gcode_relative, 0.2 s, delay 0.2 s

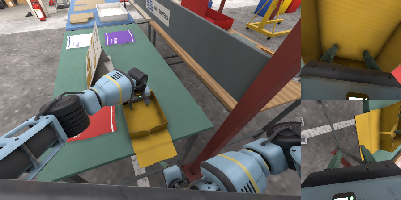R 279 -47 824, 54 22 -81, 76 30 58, 59. L 616 89 815, 8 3 -100, -37 93 0, 79. Base. Camera 141 4 1395, 67 3 -75, 5 -100 0

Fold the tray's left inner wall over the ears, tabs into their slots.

T1 G91 G1 X6.6 Y3.0 Z-17.1
T2 G91 G1 X0.0 Y0.0 Z-1.0 A0.0 B0.0 C0.0 S79.5
